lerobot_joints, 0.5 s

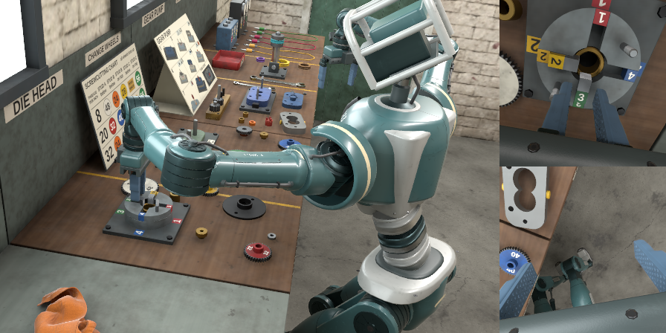R joints 139 67 -127 93 -72 98 -137, 431 -417 180, 0 0 -100, -36 -93 0, 110. L joints 120 70 -119 99 -81 87 59, 441 399 74, 1 1 -100, -53 85 0, 25. Torso joints 327. Base. Camera -447 1122 760, 54 -70 -47, -75 -65 9
{"right_j1.pos": 139.4, "right_j2.pos": 66.8, "right_j3.pos": -127.2, "right_j4.pos": 92.9, "right_j5.pos": -71.7, "right_j6.pos": 98.4, "right_j7.pos": -137.2, "right_grip.pos": 100, "left_j1.pos": 119.5, "left_j2.pos": 69.6, "left_j3.pos": -119.4, "left_j4.pos": 99.2, "left_j5.pos": -81.1, "left_j6.pos": 87.0, "left_j7.pos": 58.6, "left_grip.pos": 23, "t1.pos": 326.8, "forward.pos": 0.0, "left.pos": 0.0, "turn_left.pos": 0.0}

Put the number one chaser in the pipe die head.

{"right_j1.pos": 139.3, "right_j2.pos": 66.9, "right_j3.pos": -127.3, "right_j4.pos": 93.0, "right_j5.pos": -71.7, "right_j6.pos": 98.3, "right_j7.pos": -137.2, "right_grip.pos": 100, "left_j1.pos": 125.2, "left_j2.pos": 65.9, "left_j3.pos": -115.5, "left_j4.pos": 104.3, "left_j5.pos": -75.9, "left_j6.pos": 93.3, "left_j7.pos": 54.1, "left_grip.pos": 23, "t1.pos": 327.8, "forward.pos": -0.1, "left.pos": -0.1, "turn_left.pos": 0.0}
